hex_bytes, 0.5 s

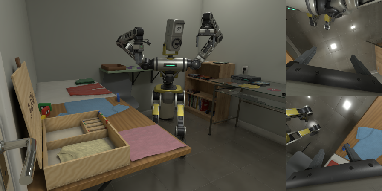R -34 132 1396, 0 100 0, -28 0 -96, 66. L 485 15 1519, 0 100 0, 99 0 -10, 110. Base. Camera 423, 0 27 96, 100 -1 0

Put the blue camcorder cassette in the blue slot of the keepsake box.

65391E98F7F97F8B6B6FB800800800800800800000800800800
